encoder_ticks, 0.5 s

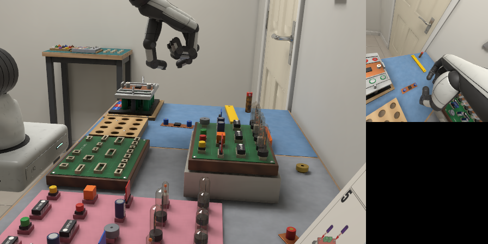R joints 1 -18 126 22 50 -65, 498 107 164, 2 9 -100, 85 52 6, 12, tips 24 43 154, 25 91 157, 9 62 105, -14 57 94, -30 55 85. Torso joints 366. Base. Camera 609 -862 338, -8 95 -31, 100 9 4
2058,1844,3482,2302,2620,1313,12,24,43,154,25,91,157,9,62,105,-14,57,94,-30,55,85,366,0,0,2048

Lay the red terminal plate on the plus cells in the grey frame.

2128,1885,3445,2088,2482,1774,12,24,43,154,25,91,156,8,62,106,-15,57,94,-29,55,85,366,0,0,2048
